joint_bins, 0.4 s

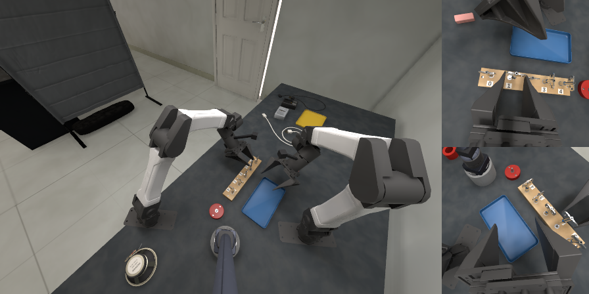R joints 4 -1 126 76 51 55, 211 -153 116, -32 61 -72, 86 51 5, 75. L joints 38 36 81 58 48 94, 312 -87 88, -37 -56 -74, -81 58 -3, 37. Camera -83 7 641, 64 6 -76, 9 -100 0

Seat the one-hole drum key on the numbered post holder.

128 128 128 128 128 128 254 127 138 129 117 118 135 91
